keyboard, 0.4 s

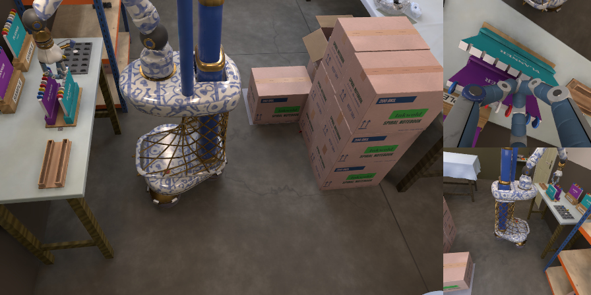R -599 967 1047, 1 100 2, 13 1 -99, 0, tips 0 -8 145, 5 6 144, -5 6 144. Base. Camera 1915, 4 80 59, 100 -6 0

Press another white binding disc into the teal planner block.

> d4 f12 s20 z38
